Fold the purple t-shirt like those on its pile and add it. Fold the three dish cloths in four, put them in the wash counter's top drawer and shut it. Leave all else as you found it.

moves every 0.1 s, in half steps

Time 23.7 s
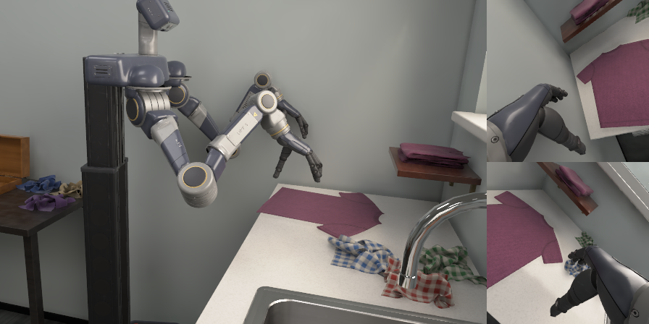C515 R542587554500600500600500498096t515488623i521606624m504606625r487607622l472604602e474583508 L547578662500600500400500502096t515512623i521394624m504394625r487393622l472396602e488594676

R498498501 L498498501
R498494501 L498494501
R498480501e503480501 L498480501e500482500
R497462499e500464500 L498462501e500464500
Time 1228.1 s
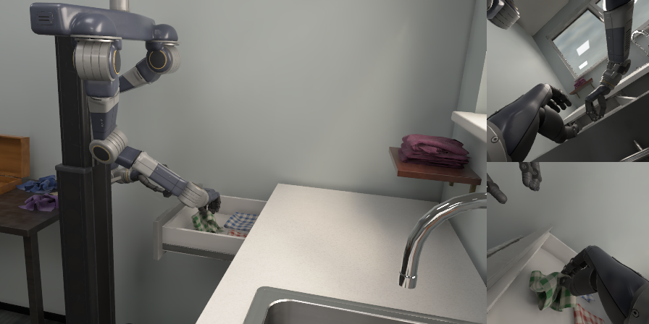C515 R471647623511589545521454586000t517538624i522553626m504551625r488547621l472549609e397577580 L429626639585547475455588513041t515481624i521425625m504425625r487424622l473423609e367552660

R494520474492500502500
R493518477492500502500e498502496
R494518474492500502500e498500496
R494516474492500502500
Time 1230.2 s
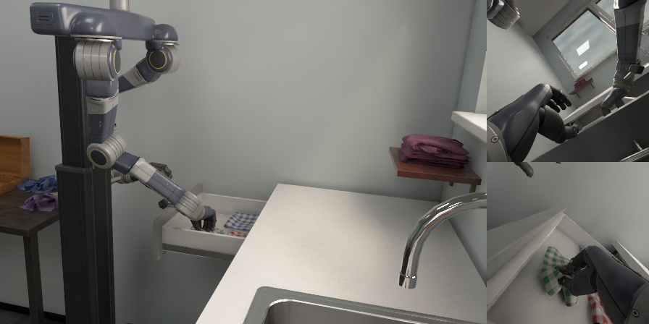C515 R468660611507595529523470593000t517538624i522553626m504551625r488547621l472549609e397580574 L429626639585547475455588513041t515481624i521425625m504425625r487424622l473423609e367552660

R500510500
hold
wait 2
Rt503534482i497479490m501493496r500502501l500502500
Rt500513494i498497497m500506499r500509501l498512501
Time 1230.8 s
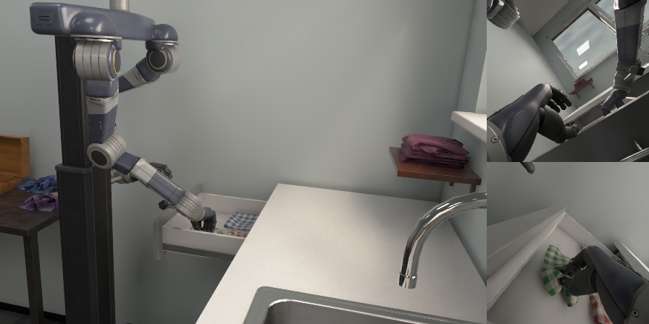C515 R468661611507596528523471593000t517538624i522553626m504551625r488548622l472549609e397580574 L429626639585547475455588513041t515481624i521425625m504425625r487424622l473423609e367552660

Rt498487500i499516500m500522501r498528502l499524501
Rt498476501i500520500m500524501r499527500l500525500
Rt499474501i500522499m500519500r501519499
Rt500486500i500512499m500508500l502509499
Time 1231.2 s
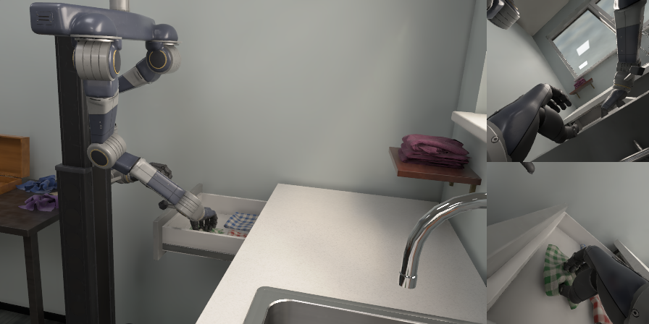C515 R468661611507596528523471593039t515520625i521572626m504575625r487575622l471576610e397580574 L429626639585547475455588513041t515481624i521425625m504425625r487424622l473423609e367552660

Rr501502499l501504499
Rt500498500
Rt500500501
Rt500501500
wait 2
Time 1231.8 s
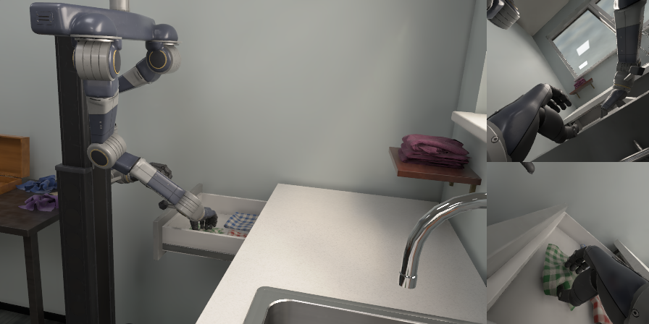C515 R468661611507596528523471593046t515517624i521577625m504577625r488577622l472580609e397580574 L429626639585547475455588513041t515481624i521425625m504425625r487424622l473423609e367552660

R499500498501502502500
hold
hold
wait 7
R499498494
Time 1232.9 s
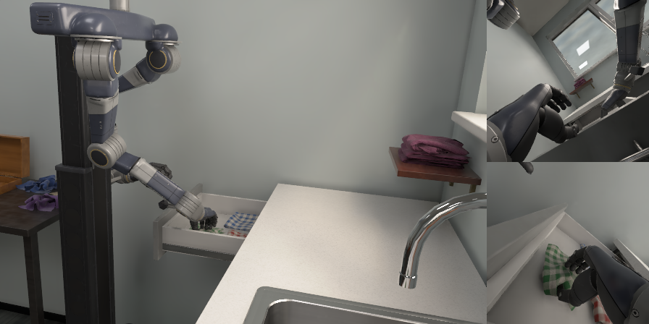C515 R468661611507596528524471593046t515517624i521577625m504577626r488577622l472580609e397580574 L429626639585547475455588513041t515481624i521425625m504425625r487424622l473423609e367552660

R499498489e499500503
R497496484501500497500e496500502
R495492480
R496486482
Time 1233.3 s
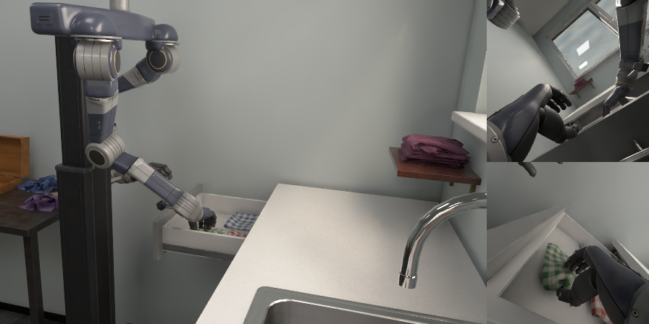C515 R467659607508596528524470593046t515517624i521577625m504577626r488577622l472580609e396580574 L429626639585547475455588513041t515481624i521425625m504425625r487424622l473423609e367552660

R498478487
R499472494502500499500
R500468496
R500466496503500501500
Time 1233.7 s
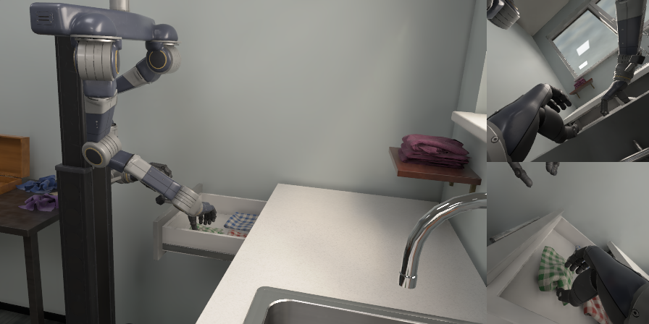C515 R467653606509595529524469592046t515517624i521577625m504577626r488577622l472580609e393579575 L429626639585547475455588513041t515481624i521425625m504425625r487424622l473423609e367552660

R501468497
R500470500503498501500e495494512
R500468500
R501468497502500499500
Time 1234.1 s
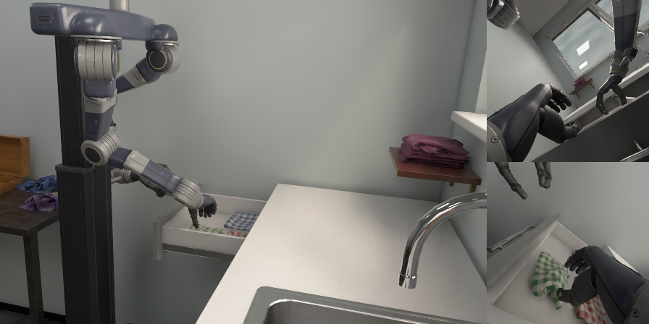C515 R467646605508595531523468592046t515517624i521577625m504577626r488577622l472580609e392578576 L429626639585547475455588513041t515481624i521425625m504425625r487424622l473423609e367552660

R501470497
R499470498504500498500
R500470500
R500472500
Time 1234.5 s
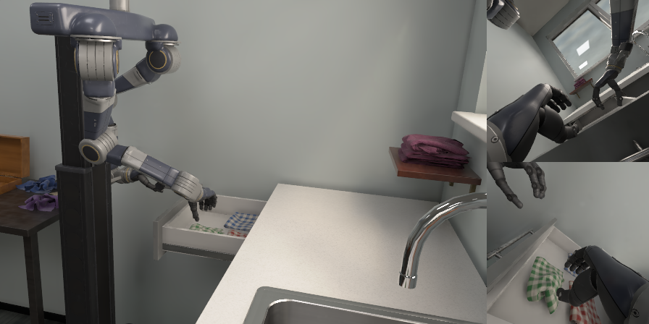C515 R467639606509594532523466591046t515517624i521577625m504577626r488577622l472580609e390578578 L429626639585547475455588513041t515481624i521425625m504425625r487424622l473423609e367552660

R499476498503500501500
R501484497e500496509
R502490499
hold
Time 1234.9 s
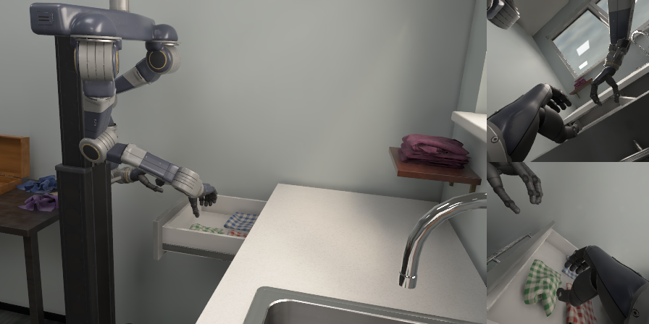C515 R468636605509594533523465591046t515517624i521577625m504577626r488577622l472580609e390577579 L429626639585547475455588513041t515481624i521425625m504425625r487424622l473423609e367552660

hold
R499500498
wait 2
Re493506481
Re486514462
Re484518454
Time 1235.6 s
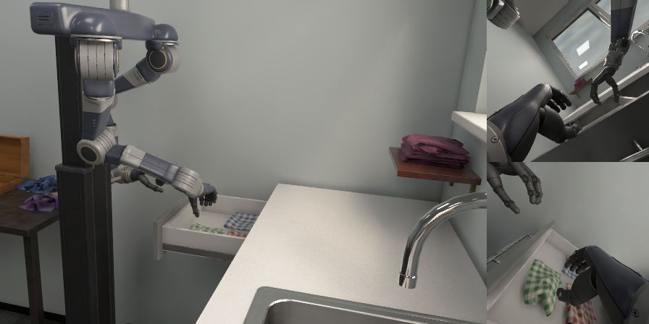C515 R467636605509594533523466591046t515517624i521578625m504577626r488577622l472580609e389578575 L429626639585547475455588513041t515481624i521425625m504425625r487424622l473423609e367552660

Re487518455
Re491514458
Re496510464
R500500500499496498500
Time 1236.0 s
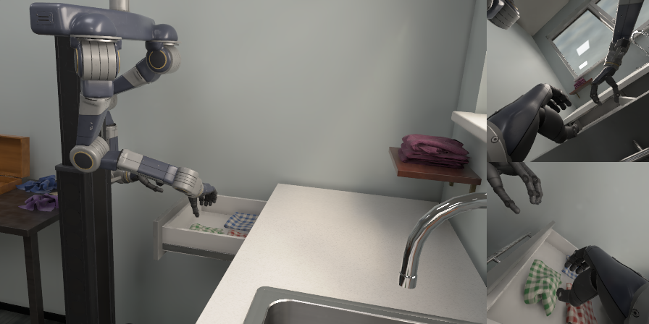C515 R467636605509594533523466591046t515517624i521578625m504577626r488577622l472580609e387582566 L429626639585547475455588513041t515481624i521425625m504425625r487424622l473423609e367552660

R500500500497492499500
R500500500497490499500
R502500499497486499500
R502498499496482500500
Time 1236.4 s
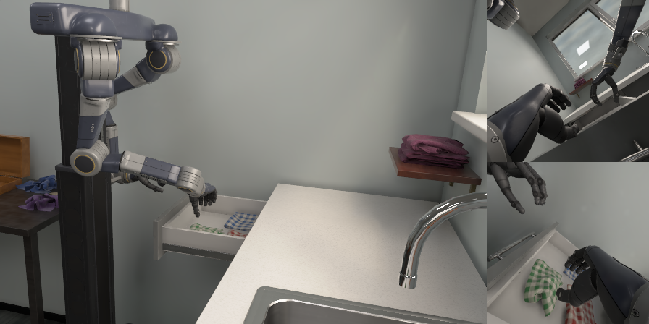C515 R467636606507594532516467593046t515517624i521578625m504577626r488577622l472580609e389583560 L429626639585547475455588513041t515481624i521425625m504425625r487424622l473423609e367552660

R502500499496480500500
R502500499495476498500
R501502497493472499500e578506350
R498504496492470502500
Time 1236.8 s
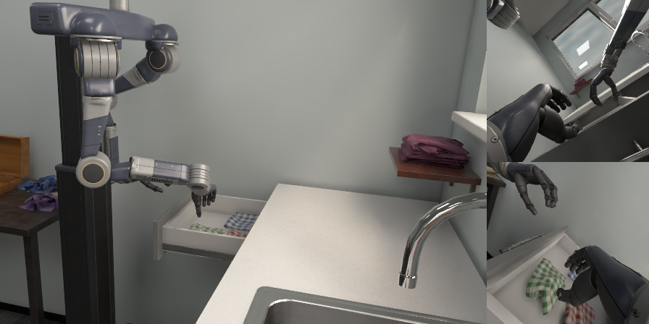C515 R467637605502596528498472596046t515517624i521578625m504577626r488577622l472580609e401586538 L429626639585547475455588513041t515481624i521425625m504425625r487424622l473423609e367552660

R503500501493470499500
R504500503495470498500
R502500504495470498500
R499500503493470499500
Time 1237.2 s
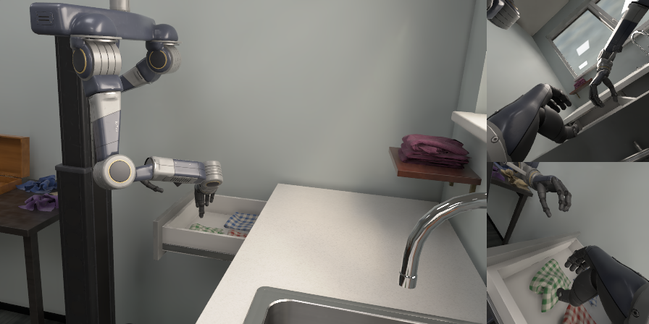C515 R468637605496597522476478594046t515517624i521578625m504577626r488577622l472580609e419582525 L429626639585547475455588513041t515481624i521425625m504425625r487424622l473423609e367552660

R498502501493470499500
R500502500493470499500
R500502500493470499500
R501502502495470498500
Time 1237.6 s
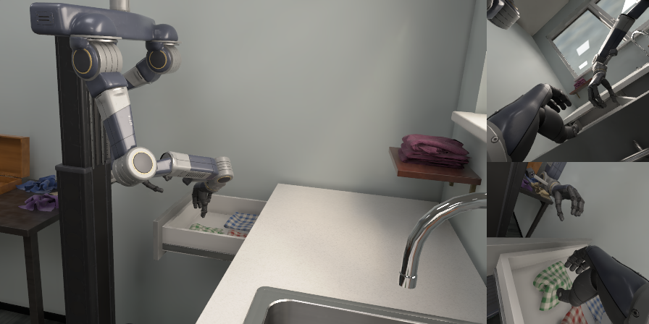C515 R468638605493599515455483588046t515517624i521578625m504577626r488577622l472580609e433577524 L429626639585547475455588513041t515481624i521425625m504425625r487424622l473423609e367552660

R501502502496470495500
R498502501496470495500
R497504499496470495500
R497506499497470495500
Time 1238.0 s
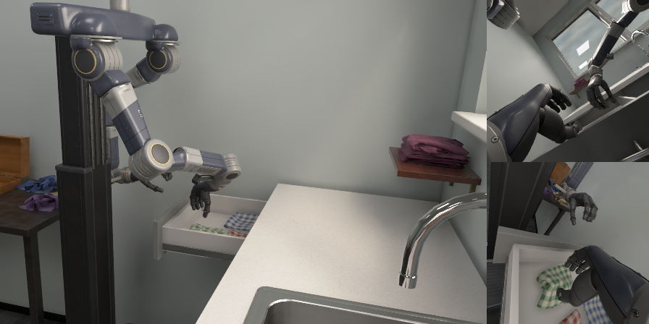C515 R468638605493599510435488575046t515517624i521578625m504577626r488577622l472580609e442573528 L429626639585547475455588513041t515481624i521425625m504425625r487424622l473423609e367552660

R497508499497468495500
R497510499496468495500
R498512501496470495500
R498512501495470494500
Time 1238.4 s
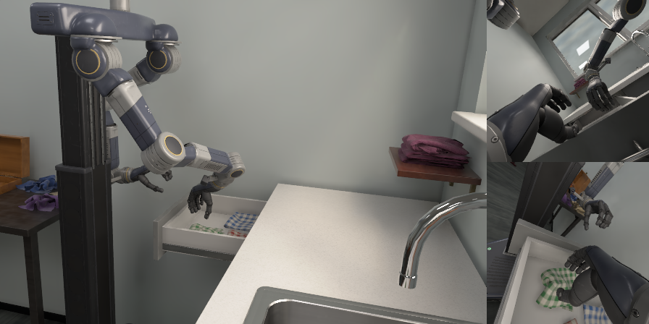C515 R468641605495600506419492558046t515517624i521578625m504577626r488577622l472580609e449569533 L429626639585547475455588513041t515481624i521425625m504425625r487424622l473423609e367552660

R497512499495470494500
R497514499497470495500
R497516499497470495500
R497518499496470495500
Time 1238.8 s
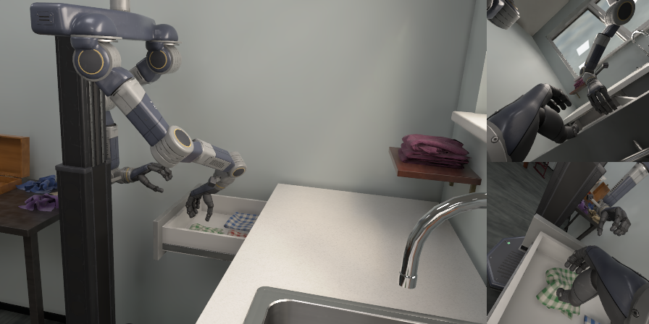C515 R467644605498600502407498538046t515517624i521578625m504577626r488577622l472580609e454566540 L429626639585547475455588513041t515481624i521425625m504425625r487424622l473423609e367552660

R497520499496476497500
R497522499498484496500
R497528499499492498500
R497534499
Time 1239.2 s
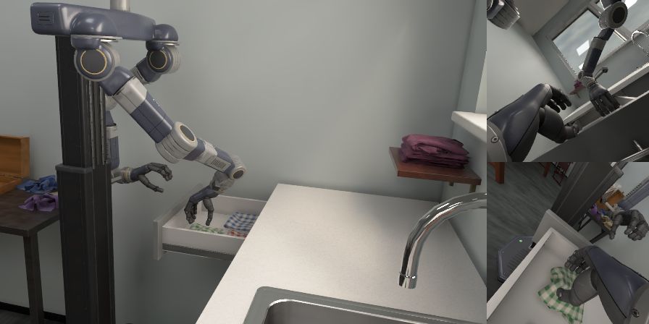C515 R467649605500600500403500525046t515517624i521578625m504577626r488577622l472580609e455565546 L429626639585547475455588513041t515481624i521425625m504425625r487424622l473423609e367552660

R498536501
R500534500
R499528498
R497522499
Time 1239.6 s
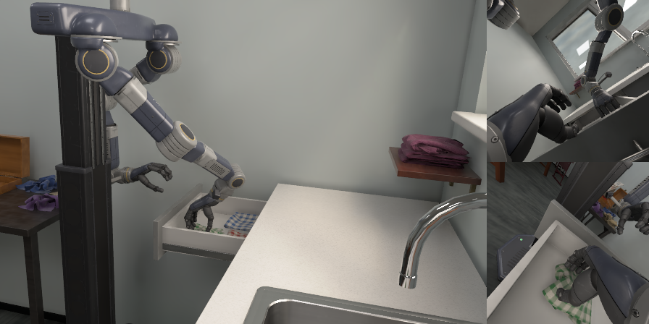C515 R467656605500600500403500525046t515517624i521578625m504577626r488577622l472580609e454565552 L429626639585547475455588513041t515481624i521425625m504425625r487424622l473423609e367552660

R497514499
R500508500
hold
L499500498
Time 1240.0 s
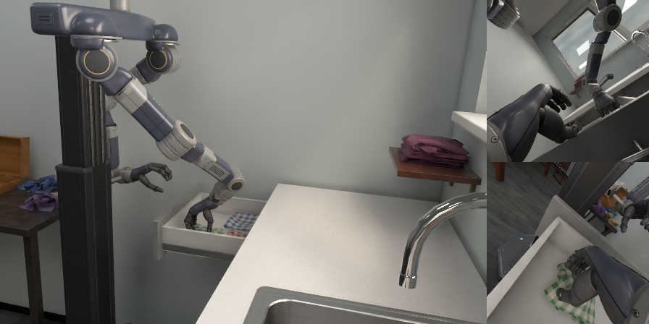C515 R467659605500600500403500525046t515517624i521578625m504577626r488577622l472580609e454566555 L429626639585547475455588513041t515481624i521425625m504425625r487424622l473423609e367552660

hold
hold
R499504498
R497508499
R497510499
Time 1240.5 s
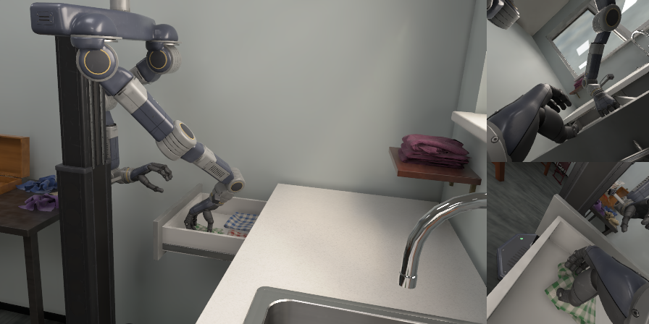C515 R467660605500600500403500525046t515517624i521578625m504577626r488577622l472580609e453566556 L429626639585547475455588513041t515481624i521425625m504425625r487424622l473423609e367552660

R497512499500498500500
R499510498
R499508498
hold
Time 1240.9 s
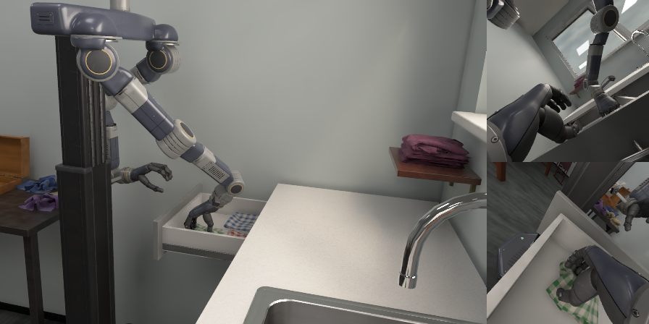C515 R467662605500600500403500525046t515517624i521577625m504577626r488577622l472580609e453565559 L429626639585547475455588513041t515481624i521425625m504425625r487424622l473423609e367552660

R497502499i500500501
hold
hold
Ri500499500
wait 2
R500502500
Ri501501500
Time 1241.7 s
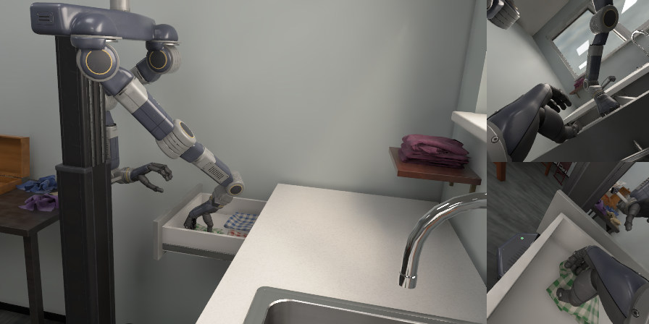C515 R467662605500600500403500525045t515517624i521576626m504577626r488577622l472580609e453565560 L429626639585547475455588513041t515481624i521425625m504425625r487424622l473423609e367552660

hold
R499500498
hold
R499502498i500501499
hold
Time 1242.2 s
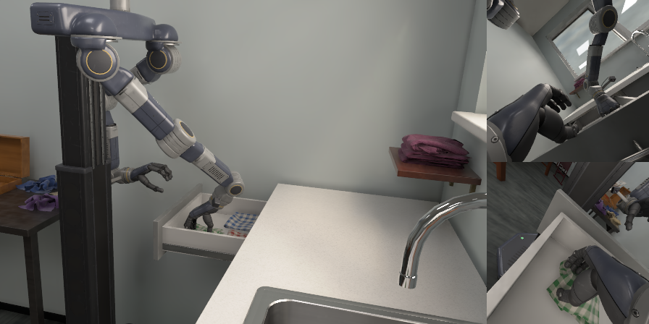C515 R467663605500600500403500525046t515517624i522577625m504577626r488577622l472580609e453565560 L429626639585547475455588513041t515481624i521425625m504425625r487424622l473423609e367552660

R497502499
Ri499500500
R499502498
R499502498
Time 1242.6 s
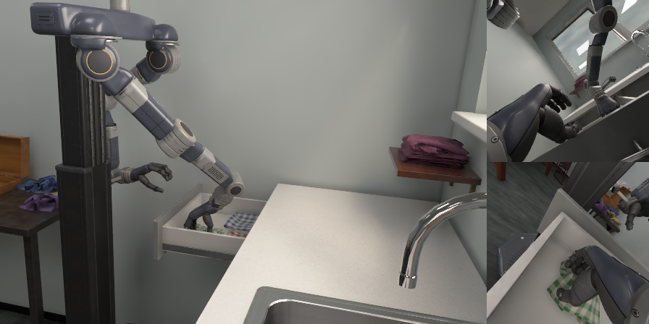C515 R467663605500600500403500524046t515517624i521577625m504577626r488577622l472580609e452565560 L429626639585547475455588513041t515481624i521425625m504425625r487424622l473423609e367552660

Ri500500501
hold
Rt500499501
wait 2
Rt500495500i500504500m500503500r500504500l500504500
Rt501485500i500514500m500512500r500512500l501509500
Rt501474498i500526498m500520499r500519500l501515498
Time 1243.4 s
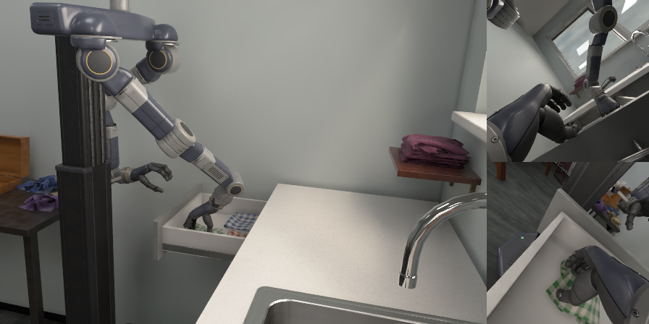C515 R467663605500600500403500525054t515512625i521582626m504582626r488582622l472585609e452565560 L429626639585547475455588513041t515481624i521425625m504425625r487424622l473423609e367552660

R499502498t501469496i500530496m500521500r500517500l500515495
Rt501475494i500522495m500513500r500512500l500510496
Ri500508498m500506500r500507500l500506497
R500500500t500502501i500494503
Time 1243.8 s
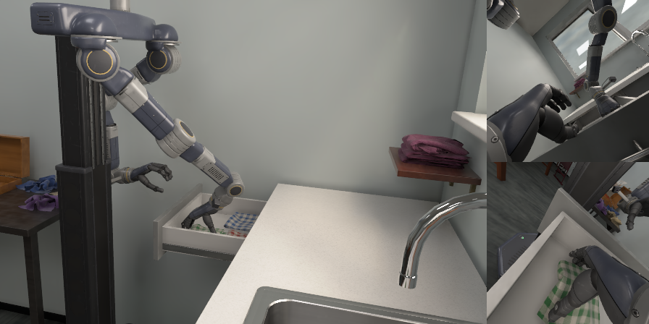C515 R467663605500600500403500524096t516480620i521610622m504602626r488601622l472600605e452565561 L429626639585547475455588513041t515481624i521425625m504425625r487424622l473423609e367552660

R498502501t499515505i500492503m500498500r500498500l500499501
Rt499527507i500487504m500494500
R499502498t500532506i500484504m500489500r500493500l500496502
Rt500520503i500490502m500493500l500496502
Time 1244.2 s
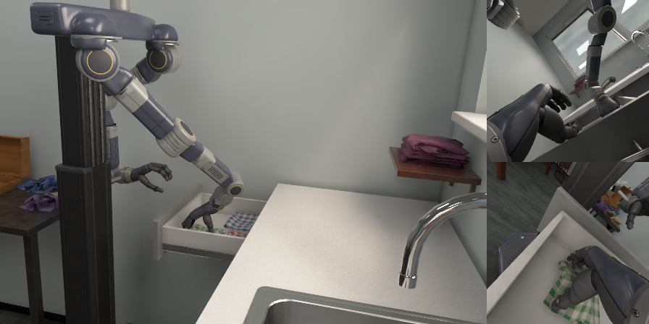C515 R468663605501600500403501525083t515498626i521596627m504596625r488598622l472598605e452565562 L429626639585547475455588513041t515481624i521425625m504425625r487424622l473423609e367552660

R494504496500500500500t500509501i500498500m500497500r500496500
R492504497t501501500i500503499m500501500r500497500l500497501
R493502495t501498499i500504499r500497500
R496500495t501497499i500503499
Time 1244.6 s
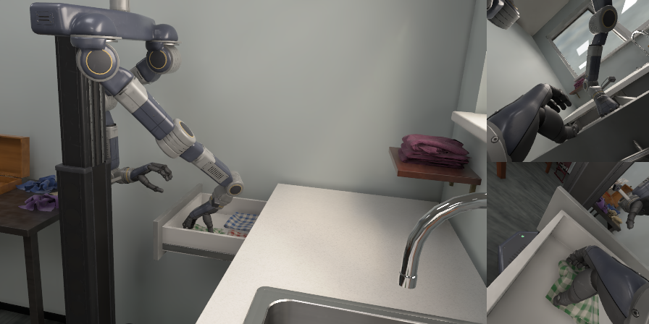C515 R468663605502600500403502525076t514503626i521595627m504593625r488593622l473594607e452565560 L429626639585547475455588513041t515481624i521425625m504425625r487424622l473423609e367552660

R496500495t501496499i500503499
Rr500499500l500499501
Rt500497500
R498502496r500499500
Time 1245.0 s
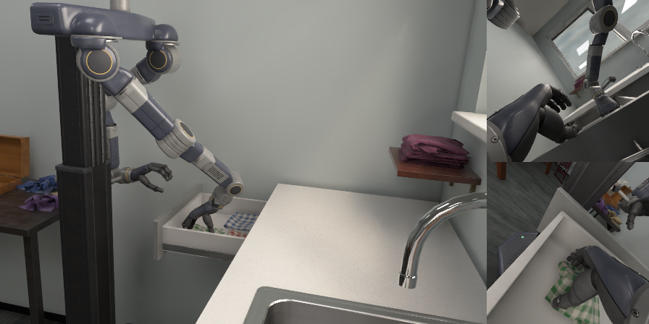C515 R467663605501600500403501525082t515499625i521597626m504594625r488592622l472593608e452565560 L429626639585547475455588513041t515481624i521425625m504425625r487424622l473423609e367552660

Rt500498500
R499502498
Rt501499499
Rt501499499
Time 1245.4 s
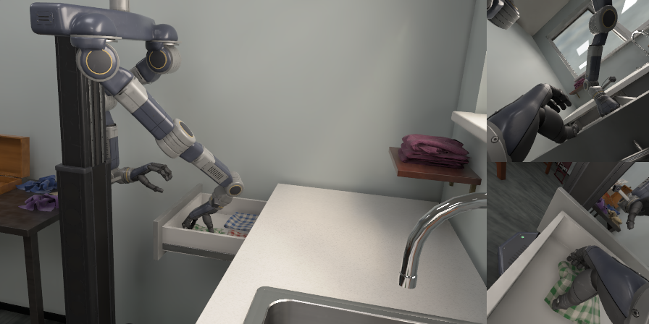C515 R467663605501600500403501525083t514497625i521598626m504594625r488591622l472593608e452565560 L429626639585547475455588513041t515481624i521425625m504425625r487424622l473423609e367552660

hold
hold
R496494497r500499500
R498486496l500499500
